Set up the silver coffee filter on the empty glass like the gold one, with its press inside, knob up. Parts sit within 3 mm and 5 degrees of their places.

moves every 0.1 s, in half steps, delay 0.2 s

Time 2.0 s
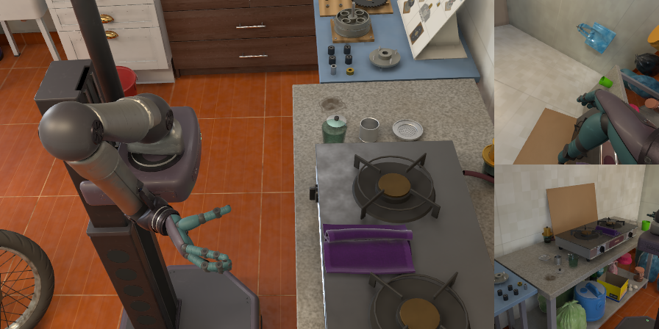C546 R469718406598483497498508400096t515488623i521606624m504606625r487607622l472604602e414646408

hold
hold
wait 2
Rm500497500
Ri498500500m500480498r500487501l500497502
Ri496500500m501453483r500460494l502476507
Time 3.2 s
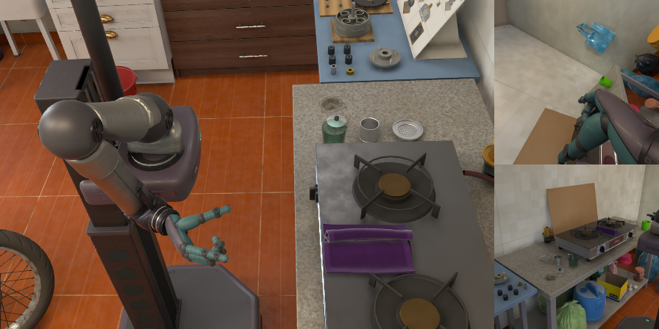C546 R469718405598483497498508400073t515488623i516605624m505547589r489546594l477550597e414646408

Rl501500497
R501500502r500500499l501500498
R508500504500496500500l501500498
R520500508500488500500
R535502515498480501500l500501499
R550504524497472502500
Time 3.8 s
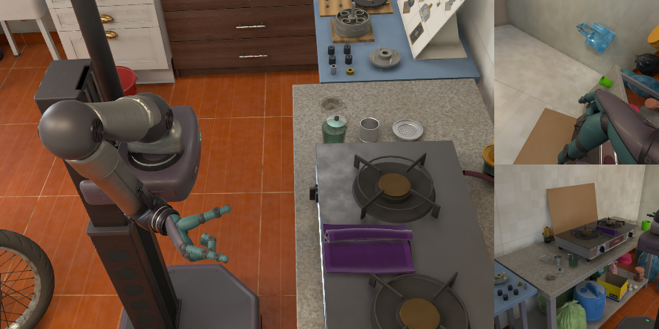C546 R470718405598483497499508400072t515488623i516605624m507543575r490540566l479538561e414646408

R561504533497464502500
R574506544495456503500
R583508554493448505500e550494502
R592510568492440506500e557494505
R599512580488434508500e563492510
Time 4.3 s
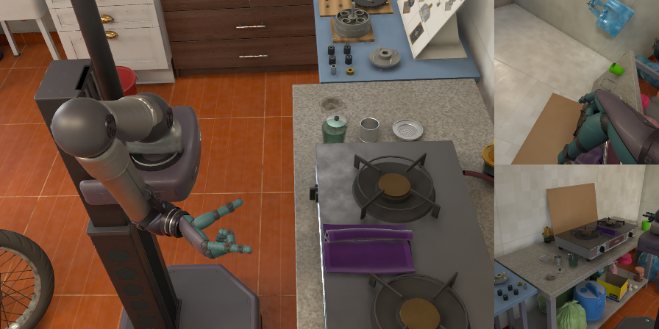C546 R480719411597484518519507402072t515488623i516605624m507543575r490540566l479539560e420645408

R600516594485428510500e572490514
R601520608481422511500e578490519
R595524621475418513500e585488524
R590528632469414514500e588486532
R583532639463412513500e590484540
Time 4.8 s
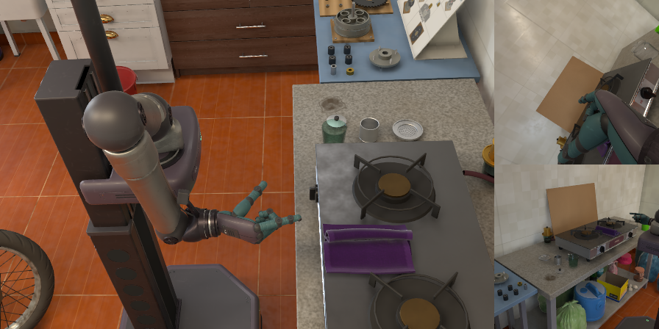C546 R500722430578492562563501422072t515488623i516605624m507543575r490540566l479539560e434643410

R576536642456410513500e592484549
R570540644449410511500e592484556
R564540643443412505500e588482565
R563540641437416500500e586482572
R565538637431418491500e581482580
